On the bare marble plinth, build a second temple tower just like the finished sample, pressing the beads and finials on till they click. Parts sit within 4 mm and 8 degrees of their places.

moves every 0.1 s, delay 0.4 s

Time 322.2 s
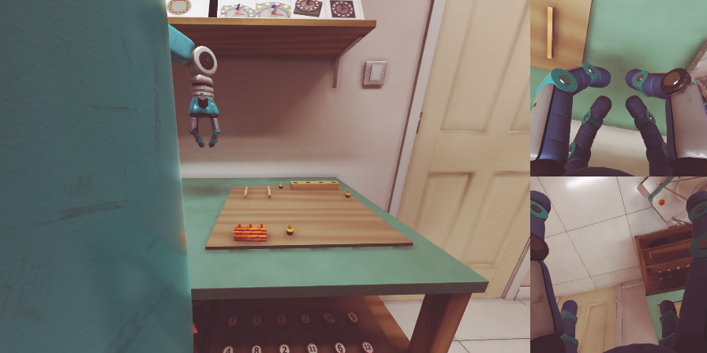C516 R591447166500600500450500586126t500427623i572500623m500572623r428500623e541415118 L461514386499600500454499411022t500518623i518500622m500482622r482500623e414442335 E560516

L512516500r499500500
L503510499
hold
hold
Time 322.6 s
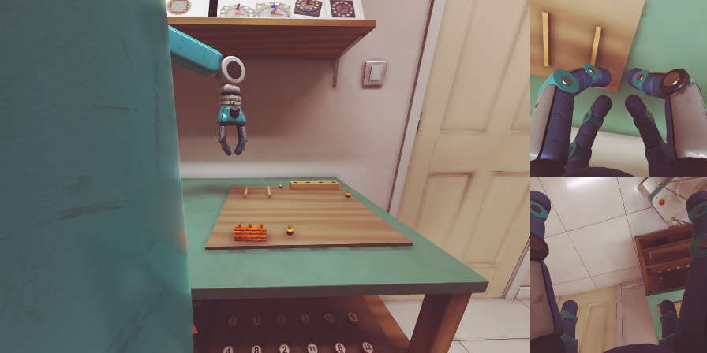C516 R591447166500600500450500586126t500427623i572500623m500572623r428500623e541415117 L477519386500600500451500413023t500518624i518500623m500482623r482500623e420449343 E560516

hold
B501500499
B509500491
B522500477
L504500501 B529499467
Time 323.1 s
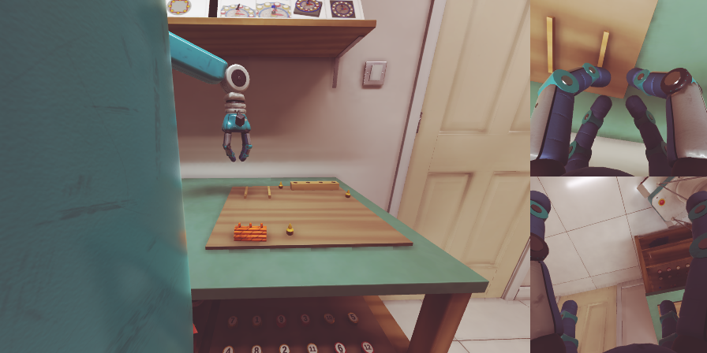C516 R591448166500600500450500586126t500427623i572500623m500572623r428500623e541415118 L478523386500600500451500413023t500519623i518500623m500482623r481500623e421451345 E560516

L506501502 B525500469
R498498499 B513500482
R493496497 L493497498
hold
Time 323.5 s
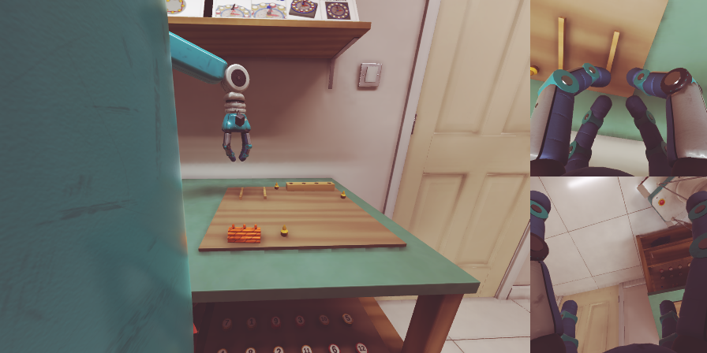C516 R591447166501600501450500586126t500427623i572500623m500572623r428500623e542415118 L479523386501600500451501413023t500519623i518500623m500482623r481500623e425451347 E560516

hold
hold
L500499500
hold
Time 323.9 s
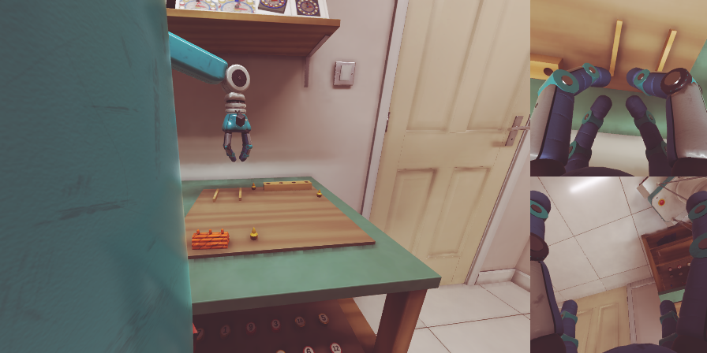C516 R591447166501600501450500586126t500427623i572500623m500572623r428500623e542415118 L478523386500600500451500413023t500519623i518500623m500482623r481500623e422451345 E560516

R499499499
hold
hold
L505494499 B500500500
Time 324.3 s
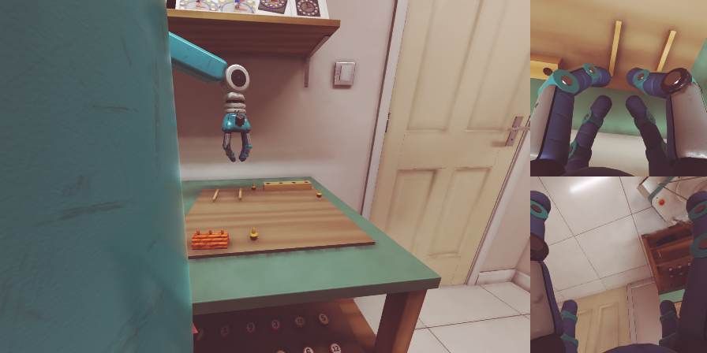C516 R591447166500600500450500586126t500427623i572500623m500572623r428500623e541415118 L478523386500600500451500413023t500519623i518500623m500482623r481500623e422451345 E559516

L513491499
L528497500500501500500
L540506501500502500500
L548510501500502500500
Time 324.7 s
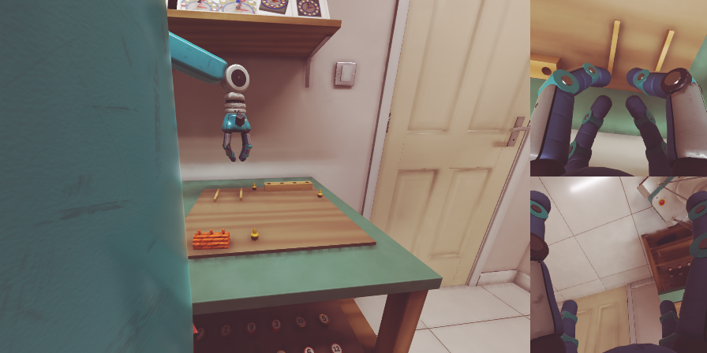C516 R591447166500600500450500586126t500427623i572500623m500572623r428500623e541415117 L479523386500600500451500413023t500519623i518500623m500482623r481500623e422452345 E559516

L550511500501502500500
R499499499 L550510500501502500500
L550510500500502500500
L550510499500502500500
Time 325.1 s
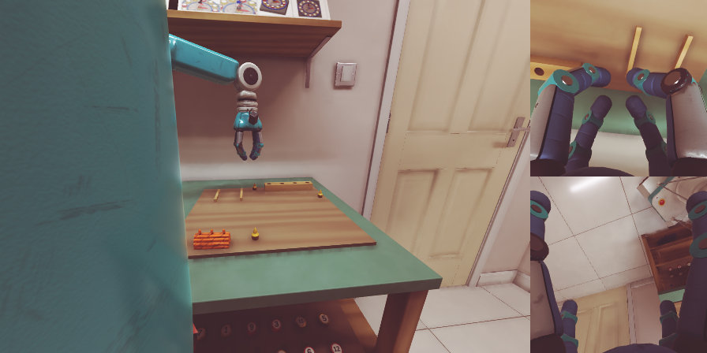C516 R591447166500600500450500586126t500427623i572500623m500572623r428500623e541415117 L492523386500600500450500413023t500519623i518500623m500482623r481500623e431461353 E560516

L550511499501502500500
L550511500
L549511500501502499500e549513499
L546511500
